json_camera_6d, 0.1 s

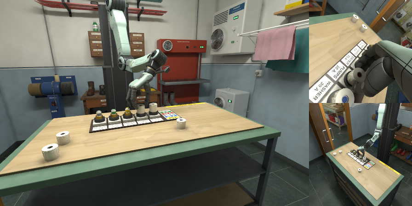R -71 10 747, 2 96 27, -87 15 -46, 39, tips 17 26 148, 31 83 150, 8 85 150, -13 52 68. Base. Camera 300, -2 -96 -27
{"arm": {"position": [-0.071, 0.010, 0.747], "rotation": [0.487, 0.227, -0.843, -0.873, 0.148, -0.464], "gripper": 0.039, "thumb": [0.017, 0.026, 0.148], "index": [0.031, 0.083, 0.150], "middle": [0.008, 0.085, 0.150], "ring": [-0.013, 0.052, 0.068]}, "base": [0.000, 0.000, 0.000]}

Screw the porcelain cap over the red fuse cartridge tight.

{"arm": {"position": [-0.072, 0.002, 0.745], "rotation": [0.498, 0.227, -0.837, -0.867, 0.151, -0.475], "gripper": 0.058, "thumb": [0.019, 0.017, 0.148], "index": [0.030, 0.097, 0.150], "middle": [0.008, 0.095, 0.150], "ring": [-0.013, 0.049, 0.076]}, "base": [0.000, 0.000, 0.000]}
